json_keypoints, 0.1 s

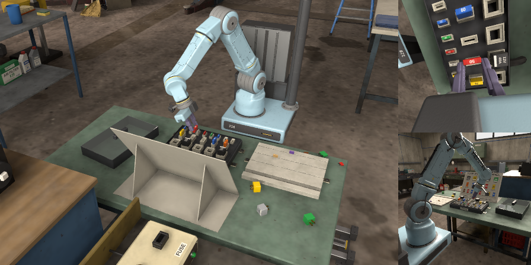R 494 -109 101, -2 43 -90, 100 0 -2, 28. Base. Camera 1688 454 941, -76 -34 -56, -41 91 -1
{"arm": {"points": [495.8, -161.1, 209.6, 470.0, -109.3, 101.8, 517.9, -109.5, 100.9]}, "base": [0.0, 0.0, 0.000]}

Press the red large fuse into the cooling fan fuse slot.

{"arm": {"points": [495.4, -186.4, 191.6, 483.8, -121.5, 90.8, 503.8, -121.6, 90.4]}, "base": [0.0, -0.1, 0.000]}
